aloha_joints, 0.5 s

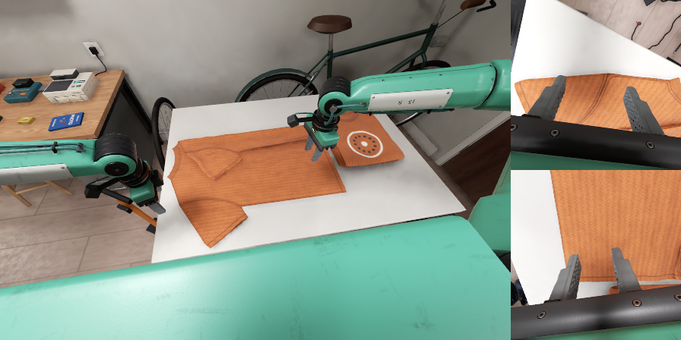R joints 105 55 -116 122 -89 73 -34, 481 -254 173, -1 1 -100, 99 14 0, 38. L joints 101 57 -120 132 82 -71 1, 405 245 131, -3 0 -100, 96 28 -3, 71. Torso joints 670. Base. Head -9 56. Camera 125 -11 649, 55 -8 -83, -15 -99 0
[1.765, 0.997, -2.091, 2.308, 1.433, -1.246, 0.015, 0.64, 1.839, 0.963, -2.031, 2.124, -1.559, 1.282, -0.586, 0.35, 0.670, 0.000, 0.000, 0.000, -0.151, 0.978]

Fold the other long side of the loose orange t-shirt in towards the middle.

[1.687, 0.792, -2.063, 2.408, 1.328, -1.244, 0.198, 0.44, 1.817, 1.187, -2.108, 2.181, -1.669, 1.262, -0.651, 0.31, 0.669, 0.000, 0.000, 0.000, -0.150, 0.978]
